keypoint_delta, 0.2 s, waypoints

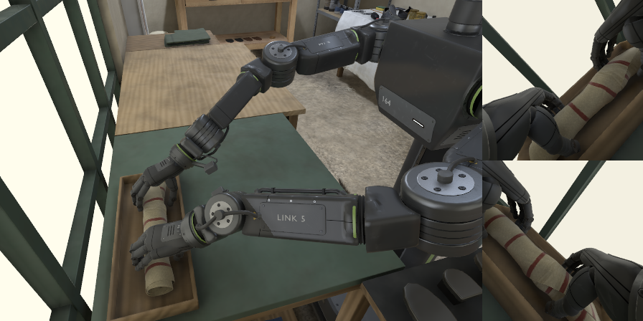R -201 495 471, -22 95 -21, -86 -29 -42, 56, tips 12 5 104, 17 74 105, 3 73 105, -11 73 103, -24 74 92. L -162 496 336, -30 95 6, 95 29 9, 55, tips 12 -5 104, 17 -74 105, 3 -73 105, -11 -72 102, -23 -74 92. Base. Camera 527, 0 61 79, 100 0 0

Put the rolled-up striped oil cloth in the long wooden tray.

R500498500496499498503501502t500500500i500499501m500500500r500500500l500500500 L500498500496499500505502501t500500500i500500500m500499500r500500500l500498500 B500500500
